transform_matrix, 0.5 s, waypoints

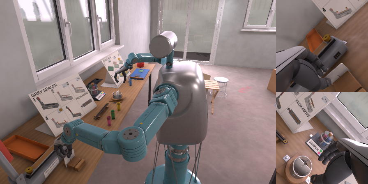R 511 -322 163, 0 0 -100, 100 8 0, 40, tips 15 19 124, 21 74 125, 5 74 125. L 534 440 78, -1 0 -100, -99 13 1, 16, tips 15 -31 124, 21 -63 125, 4 -61 125. Base. Camera 20 1008 741, 23 -87 -43, -97 -25 -1
right matrix: -0.076 0.997 0.001 0.511 0.997 0.076 0.001 -0.322 0.001 0.001 -1.000 0.163; gripper: 0.040; thumb: 0.015 0.019 0.124; index: 0.021 0.074 0.125; middle: 0.005 0.074 0.125
left matrix: -0.128 -0.992 -0.006 0.534 -0.992 0.128 -0.002 0.440 0.003 0.006 -1.000 0.078; gripper: 0.016; thumb: 0.015 -0.031 0.124; index: 0.021 -0.063 0.125; middle: 0.004 -0.061 0.125
base: 0.000 0.000 0.000

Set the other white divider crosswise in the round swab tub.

right matrix: -0.076 0.997 0.002 0.511 0.997 0.076 0.000 -0.322 0.000 0.002 -1.000 0.163; thumb: 0.015 0.020 0.124
left matrix: -0.127 -0.992 -0.004 0.534 -0.992 0.127 -0.001 0.440 0.002 0.003 -1.000 0.068; gripper: 0.000; thumb: 0.016 -0.039 0.124; index: 0.021 -0.054 0.125; middle: 0.004 -0.052 0.125
base: 0.000 0.001 0.000
